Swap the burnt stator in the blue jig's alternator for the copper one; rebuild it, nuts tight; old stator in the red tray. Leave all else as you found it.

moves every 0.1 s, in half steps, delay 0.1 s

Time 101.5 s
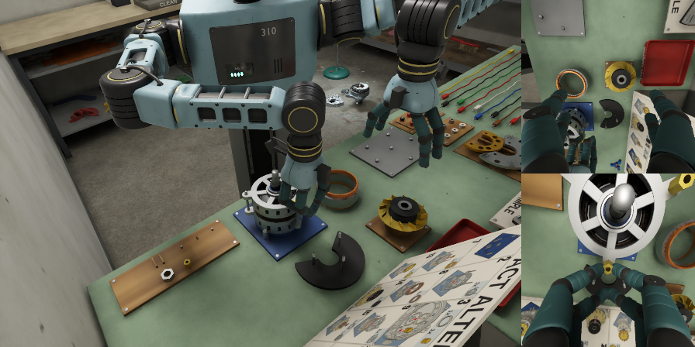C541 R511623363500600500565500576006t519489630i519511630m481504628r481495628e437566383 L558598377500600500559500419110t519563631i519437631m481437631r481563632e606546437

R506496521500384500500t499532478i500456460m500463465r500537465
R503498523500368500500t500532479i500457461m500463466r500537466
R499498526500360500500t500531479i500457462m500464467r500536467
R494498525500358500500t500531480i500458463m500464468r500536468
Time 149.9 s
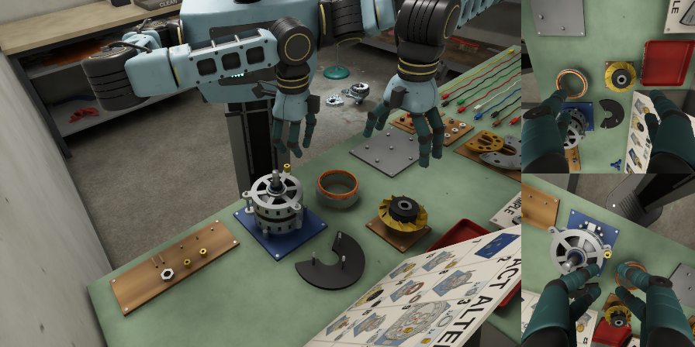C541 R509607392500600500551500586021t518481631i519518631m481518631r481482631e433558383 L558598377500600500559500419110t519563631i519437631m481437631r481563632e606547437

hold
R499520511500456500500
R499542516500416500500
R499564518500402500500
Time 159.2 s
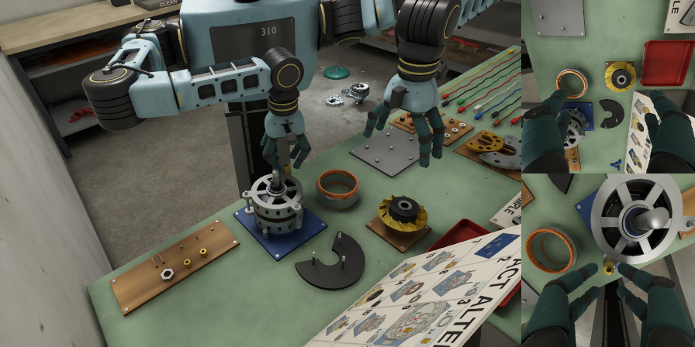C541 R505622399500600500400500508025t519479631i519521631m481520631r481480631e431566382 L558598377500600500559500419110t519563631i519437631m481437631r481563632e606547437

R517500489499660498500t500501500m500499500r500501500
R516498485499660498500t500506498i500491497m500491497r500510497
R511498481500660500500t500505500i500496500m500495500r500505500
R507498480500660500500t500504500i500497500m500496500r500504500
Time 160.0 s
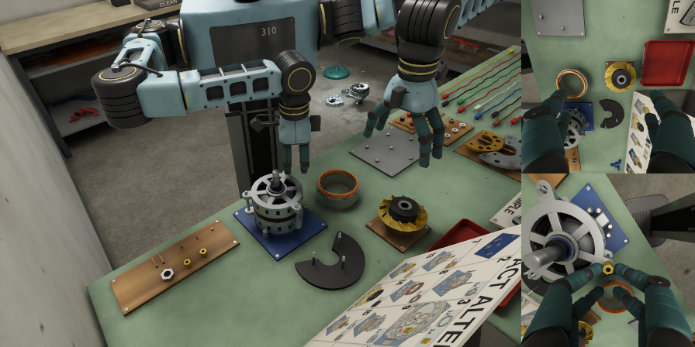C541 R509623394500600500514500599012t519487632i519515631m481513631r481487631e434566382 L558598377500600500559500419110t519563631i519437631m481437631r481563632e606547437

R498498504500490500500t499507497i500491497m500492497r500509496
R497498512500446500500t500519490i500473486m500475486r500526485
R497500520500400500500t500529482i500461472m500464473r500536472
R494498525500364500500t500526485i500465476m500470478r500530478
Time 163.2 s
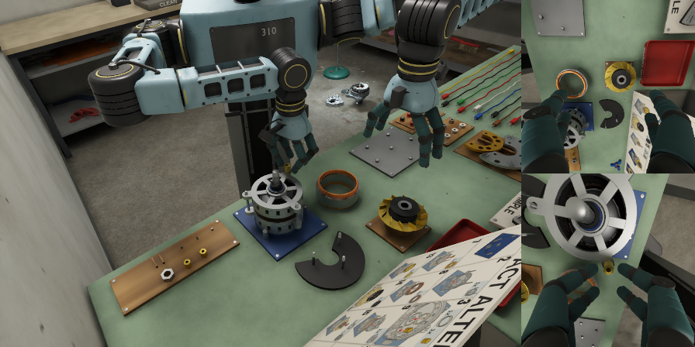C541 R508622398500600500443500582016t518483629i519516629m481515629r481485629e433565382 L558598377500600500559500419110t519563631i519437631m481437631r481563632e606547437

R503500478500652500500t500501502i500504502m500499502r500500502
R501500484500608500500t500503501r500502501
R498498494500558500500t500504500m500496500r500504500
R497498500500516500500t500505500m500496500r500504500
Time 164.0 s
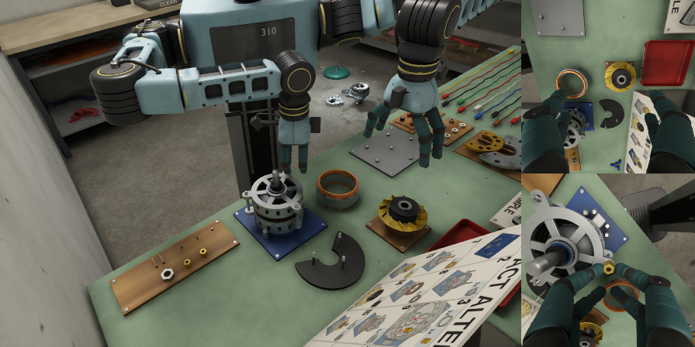C541 R509623395500600500503500600008t518489631i519513630m481505629r481494628e434565382 L558598377500600500559500419110t519563631i519437631m481437631r481563632e606547437

R489498526499348498500t500526483i500463473m500469474r500531475
R484496525499342498500t500528481i500460468m500465469r500534470
R479496521500340500500t500530479i500457463m500463465r500537466
R475496517500340500500t500531477i500456461m500462463r500538464
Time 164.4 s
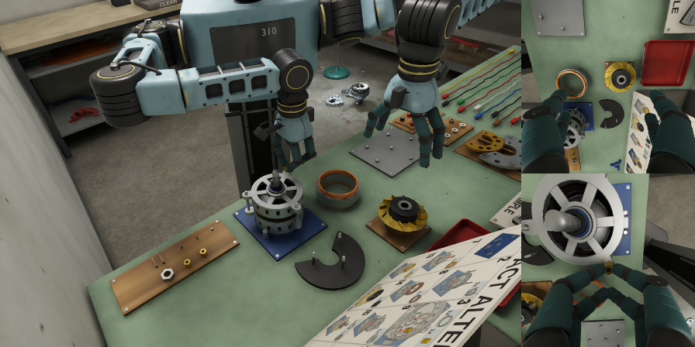C541 R508623398501600500429500570006t518490629i519512630m481504628r481495627e432565382 L558598377500600500559500419110t519563631i519437631m481437631r481563632e606547437

R473496511500340500500
R471496505500340500500
R472496499500340500500
R472496493498340501500i500456460m500462462r500538463
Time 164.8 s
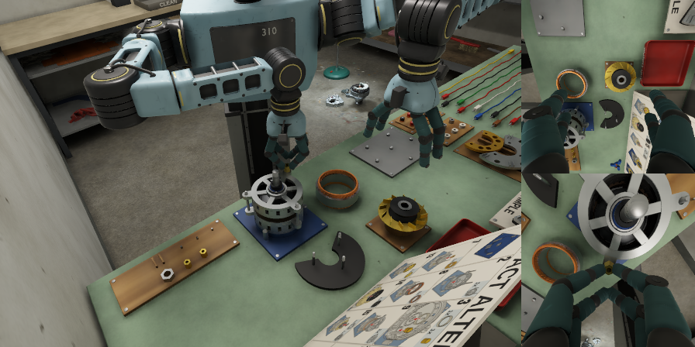C541 R504623400500600501401500490006t518490629i519512630m481504628r481495627e429566382 L558598377500600500559500419110t519563631i519437631m481437631r481563632e606547437

R476496488499340498500t500532477i500456459m500461461
R479496483499340498500
R483496481499348498500r500538462
R488496484500388500500
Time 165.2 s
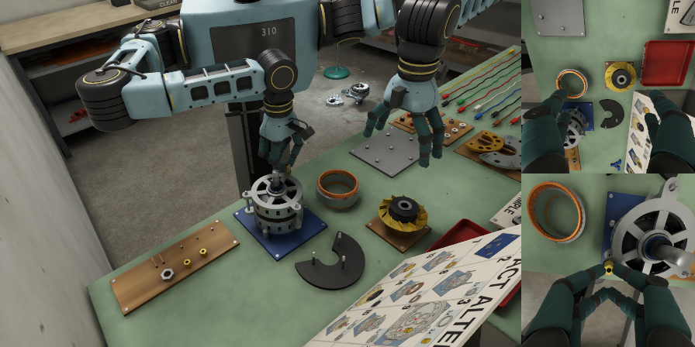C541 R501623398500600501444501417006t518490629i519512629m481504628r481495627e425567382 L558598377500600500559500419110t519563631i519437631m481437631r481563632e606547437

hold
hold
R497496500499492498500
hold
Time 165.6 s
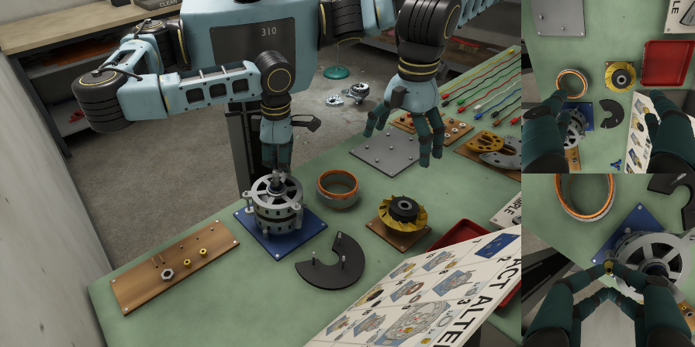C541 R500623396499600501479501402006t518490629i519512629m481504628r481495627e425567382 L558598377500600500559500419110t519563631i519437631m481437631r481563632e606547437

hold
R497496500500504500500t501525484i500463472m500468473r500532474
R498498501500508500500t500509496i500485493m500487493r500512493
R498498501500512500500t500499500i500501500m500501500r500499500
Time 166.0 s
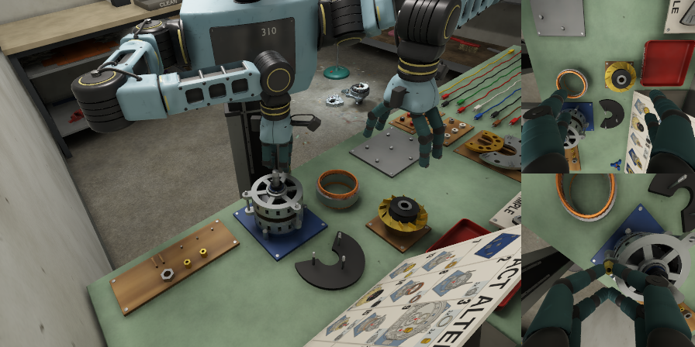C541 R500623396500600501479500402006t518490629i519512629m481504628r481495627e425567382 L558598377500600500559500419110t519563631i519437631m481437631r481563632e606547437

R500498503499520498500t500497500i500503500m500503500r500497500
R502498509499558498500t500496500i500505500m500505500r500496500
R507498515500602500500t500493500i500509500m500511501r500491501
R512498519500636500500t500492501i500506501m500511502r500490503
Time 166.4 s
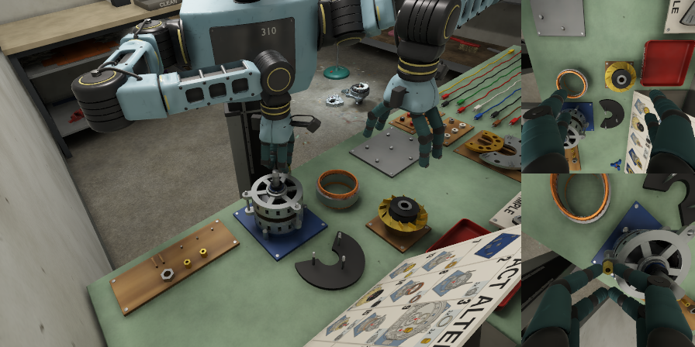C541 R500622397500600500461500408015t518485630i519516630m481509628r481491628e425567382 L558598377500600500559500419110t519563631i519437631m481437631r481563632e606547437

R515500519500652500500t500495501i500503501m500509502r500491503
R519500515500658500500m500506502r500494502
R521500511500660500500r500496501
R522498506500660500500
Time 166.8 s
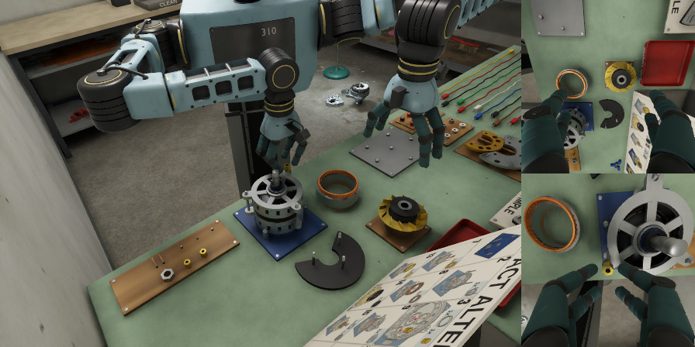C541 R503622399500600500406500465026t518479631i519521631m481519631r481481631e429567382 L558598377500600500559500419110t519563631i519437631m481437631r481563632e606547437

R523498500500660500500
R521498494500660500500m500501500
R520500490500660500500t501501500m500499500r500501500
R516500485500660500500t501508498i500489497m500488496r500512496
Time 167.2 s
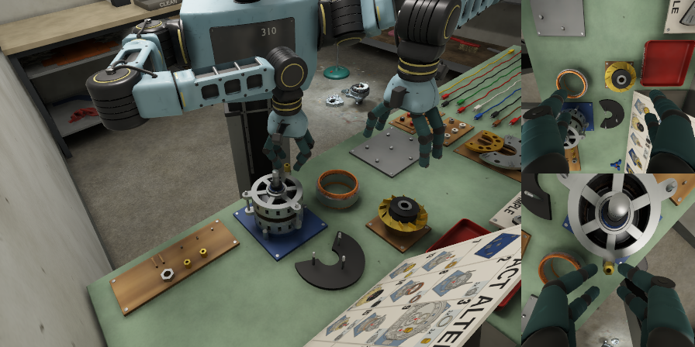C541 R507622399500600500413500550026t518479631i519521631m481521631r481480631e432566382 L558598377500600500559500419110t519563631i519437631m481437631r481563632e606547437

R511500481500660500500t500504500i500496500m500495500r500505500
R506500478500662500500t500504501i500497501m500496501r500503501
R501498479500652500500t500503501i500503502m500498502r500501502
R501498484498608501500t500504501m500496501r500503501
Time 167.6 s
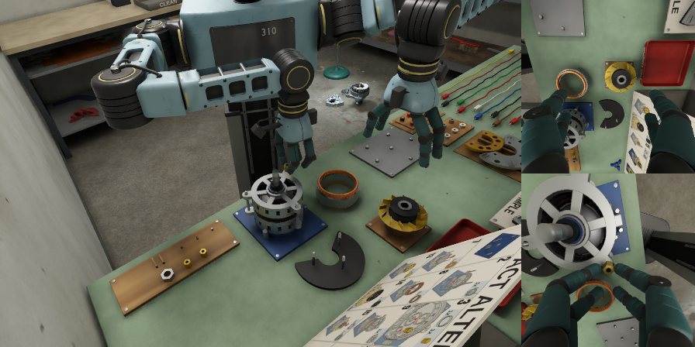C541 R509622395500600501483499599016t519484631i519516631m481514631r481485631e433566382 L558598377500600500559500419110t519563631i519437631m481437631r481563632e606547437

R500498493498556501500t500505500i500502500m500496500r500505500
R498500501499516498500t500512495i500480492m500481491r500519492
R498500504499490498500t500524486i500461477m500465476r500535477
R497500512500446500500t500529480i500457468m500462467r500538468
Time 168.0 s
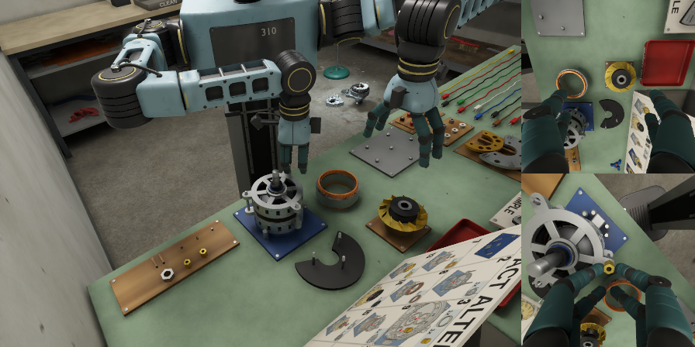C541 R509622394500600500517500599008t519489631i519513630m481505629r481494629e433566382 L558598377500600500559500419110t519563631i519437631m481437631r481563632e606547437

R497498520500400500500t500524485i500465476m500470477r500530477
R494498525500364500500t500521488i500467480m500473481r500527481
R488498527500348500500t500523487i500465477m500471478r500529478
R483498523500342500500t500524485i500463475m500469476r500531476
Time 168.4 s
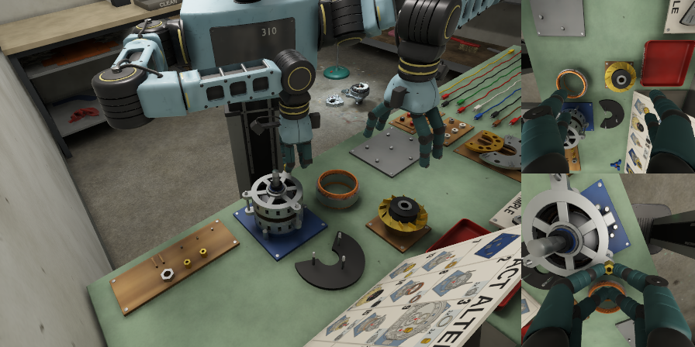C541 R509622396500600500465500594006t519490630i519512630m481505628r481495629e434566382 L558598377500600500559500419110t519563631i519437631m481437631r481563632e606547437

R477498520500340500500
R474498515500340500500
R472498509500340500500i500463474
R471498502500340500500t500525485m500468475r500532475
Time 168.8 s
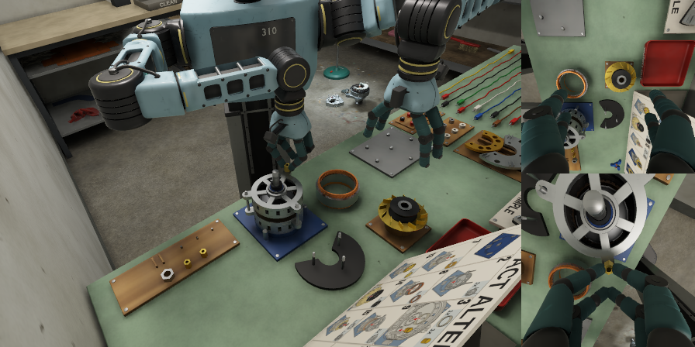C541 R506622399500600500406500533006t519490630i519512630m481504628r481495629e431567382 L558598377500600500559500419110t519563631i519437631m481437631r481563632e606547437

R470498498500340500500
R473496491500340500500
R475498487500340500500
R480498480499340498500
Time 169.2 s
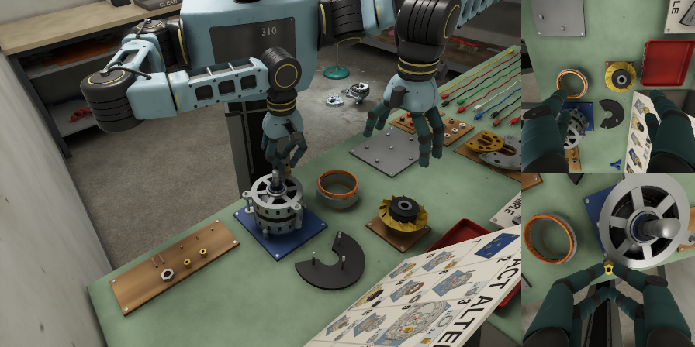C541 R502622399500600501414500449006t519490630i519512630m481504628r481495629e427567382 L558598377500600500559500419110t519563631i519437631m481437631r481563632e606547437

R484498479499348498500t500520489i500470482m500474482r500525482
R489498483499392498500t500507497i500489495m500491495r500509495
R496498491500444500500t500499500i500501500m500501500r500499500
R498498497500484500500t500497500i500503500m500503500r500497500
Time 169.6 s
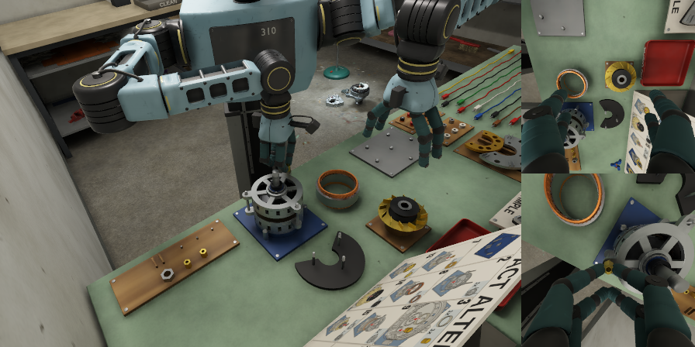C541 R500622396500600500472500404008t519488630i519512630m481505629r481494629e425568382 L558598377500600500559500419110t519563631i519437631m481437631r481563632e606547437

R500498503500512500500t500496500i500505500m500505500r500496500
R502498509500556500500t500492500i500510500m500511501r500489501e504494499
R507498515500600500500t500492501i500506501m500512502r500489502e510490500
R510498520500636500500t500496501r500491502
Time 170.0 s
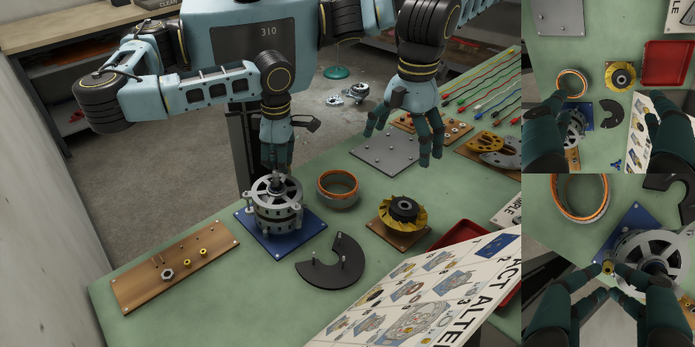C541 R500622396500600501461500408022t519481631i519520630m481513629r481487630e425567382 L558598377500600500559500419110t519563631i519437631m481437631r481563632e606546437

R515500519500652500500m500506501r500495501
R519498515500658500500r500497500
R521500511500660500500r500498500
R522500506500660500500
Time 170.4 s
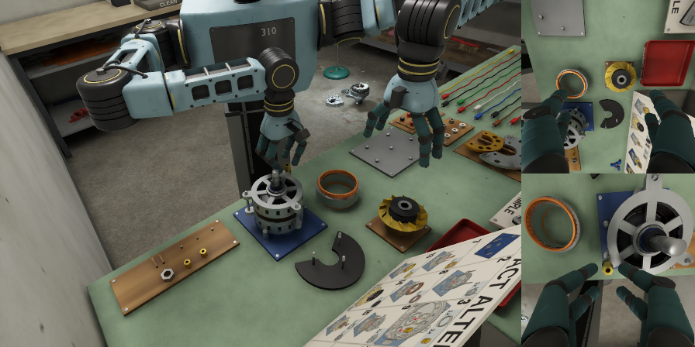C541 R503622399500600501406500465026t519479631i519521631m481520631r481480631e429566382 L558598377500600500559500419110t519563631i519437631m481437631r481563632e606547437

R523500500500660500500
R521498494500660500500
R520498490500660500500t500501499
R516498485500660500500t500508497i500490497m500491497r500510497
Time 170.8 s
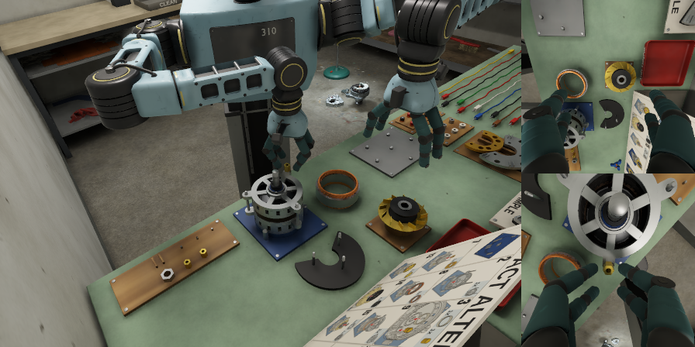C541 R507622399500600500413500550026t519479631i519521631m481521631r481479631e432566382 L558598377500600500559500419110t519563631i519437631m481437631r481563632e606547437

R511500481500660500500t500505500i500496500m500496500r500504500
R506500478500660500500i500496501m500497501r500504501
R503500478498652501500t500502501i500498501m500499501r500502501
R501498484498608501500t500504501i500496501m500497501r500504501
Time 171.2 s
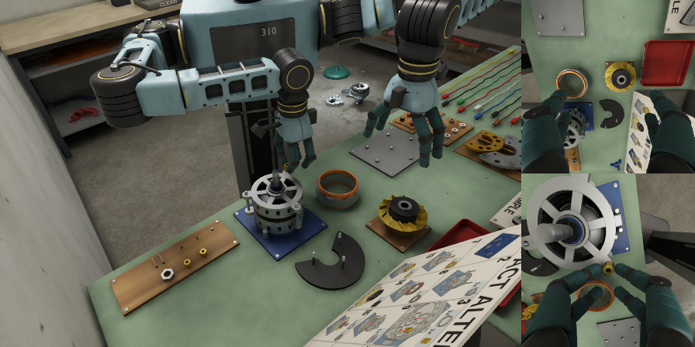C541 R509622396500600500483500599016t519484631i519516631m481516631r481484631e433565382 L558598377500600500559500419110t519563631i519437631m481437631r481563632e606547437

R500498493500558500500t500505500i500495500m500496500r500505500
R499498498499516498500i500501500m500496500
R498500504499490498500t500504498i500495498m500497499r500504498
R497500512499444498500t500517491i500473486m500477488r500524487
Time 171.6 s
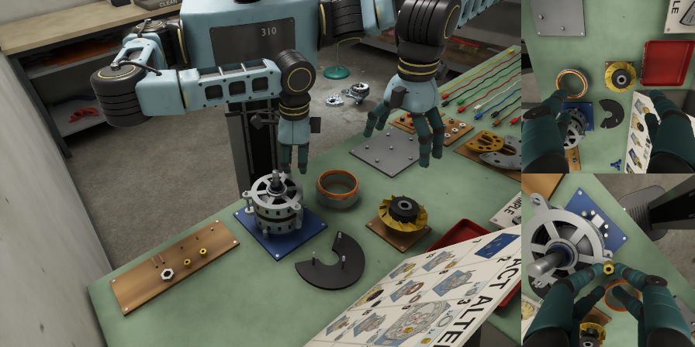C541 R509622394500600500517500599011t519488632i519515632m481512631r481489631e433565382 L558598377500600500559500419110t519563631i519437631m481437631r481563632e606547437

R497498520500400500500t500528483i500459471m500463473r500537472
R494498525500364500500t500529481i500457466m500465471r500535471
R488498524500348500500t500528482i500458468m500467474r500532474
R483498523500342500500t500527483i500459469m500468475r500531475
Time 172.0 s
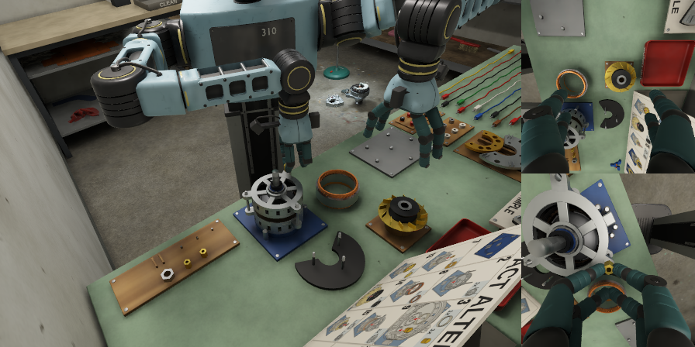C541 R509622396500600500465500594006t519490630i519512631m481506628r481496627e433566382 L558598377500600500559500419110t519563631i519437631m481437631r481563632e606547437

R477496520500340500500
R474496515500340500500
R472498509500340500500
R472498503500340500500
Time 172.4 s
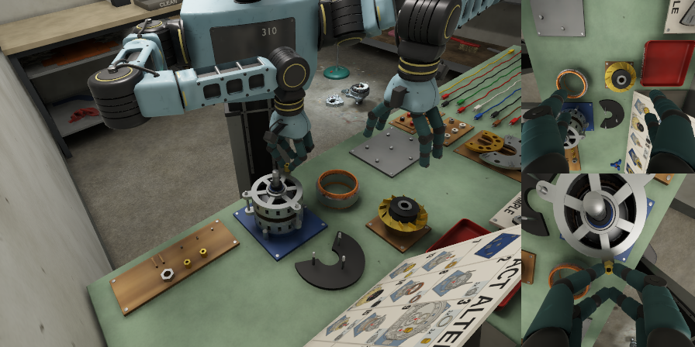C541 R506622399500600501406500533006t519490630i519512631m481506628r481496627e431566382 L558598377500600500559500419110t519563631i519437631m481437631r481563632e606547437

R470496498500340500500
R473496491500340500500
R475496487499340498500
R478498481499340498500
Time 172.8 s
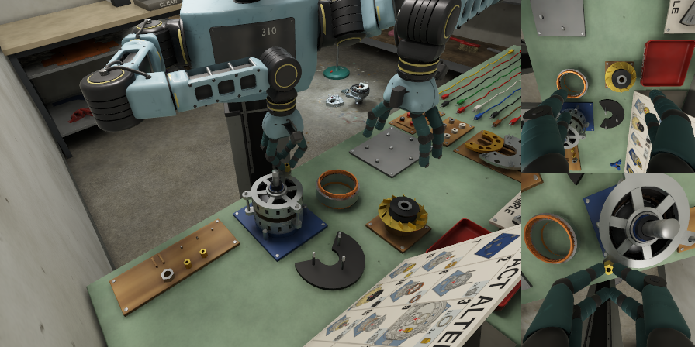C541 R502622399500600501414500448006t519490630i519512631m481506628r481496628e427567382 L558598377500600500559500419110t519563631i519437631m481437631r481563632e606547437

R484498479499348498500
R489496483497390500500
R494496489497436500500
hold
